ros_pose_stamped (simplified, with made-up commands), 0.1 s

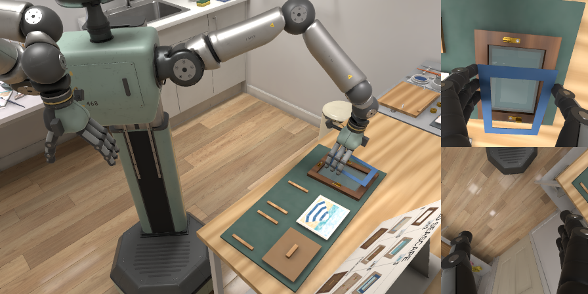R 411 2 400, 0 0 -100, 0 100 0, 126, tips 0 -75 145, 23 74 147, 0 74 147, -23 74 147. L 130 752 80, -8 -12 -99, -72 69 -3, 106, tips 0 65 144, 23 -58 147, 0 -58 147, -23 -58 147. Base. Camera 1032 339 904, -78 -1 -63, 3 100 -6
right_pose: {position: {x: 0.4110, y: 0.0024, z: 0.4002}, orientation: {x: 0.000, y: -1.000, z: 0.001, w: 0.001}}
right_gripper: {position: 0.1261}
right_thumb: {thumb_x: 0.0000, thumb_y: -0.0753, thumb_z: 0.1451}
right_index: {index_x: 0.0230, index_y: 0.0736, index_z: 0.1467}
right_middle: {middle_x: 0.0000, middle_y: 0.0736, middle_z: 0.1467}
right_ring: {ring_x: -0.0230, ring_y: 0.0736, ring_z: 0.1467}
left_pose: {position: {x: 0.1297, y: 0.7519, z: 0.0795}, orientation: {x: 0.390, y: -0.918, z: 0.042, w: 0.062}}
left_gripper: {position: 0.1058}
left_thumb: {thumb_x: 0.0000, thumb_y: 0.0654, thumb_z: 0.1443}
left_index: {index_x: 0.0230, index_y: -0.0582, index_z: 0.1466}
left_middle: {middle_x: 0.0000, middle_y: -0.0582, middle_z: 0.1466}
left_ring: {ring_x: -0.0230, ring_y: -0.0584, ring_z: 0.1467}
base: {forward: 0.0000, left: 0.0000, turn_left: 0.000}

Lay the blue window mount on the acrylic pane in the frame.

right_pose: {position: {x: 0.4110, y: 0.0029, z: 0.4002}, orientation: {x: 0.000, y: -1.000, z: 0.002, w: 0.001}}
left_pose: {position: {x: 0.1241, y: 0.7429, z: 0.0743}, orientation: {x: 0.386, y: -0.919, z: 0.046, w: 0.063}}
left_gripper: {position: 0.0910}
left_thumb: {thumb_x: 0.0000, thumb_y: 0.0566, thumb_z: 0.1458}
left_index: {index_x: 0.0230, index_y: -0.0542, index_z: 0.1472}
left_middle: {middle_x: 0.0000, middle_y: -0.0535, middle_z: 0.1473}
left_ring: {ring_x: -0.0230, ring_y: -0.0543, ring_z: 0.1474}
base: {forward: -0.0001, left: 0.0001, turn_left: 0.000}
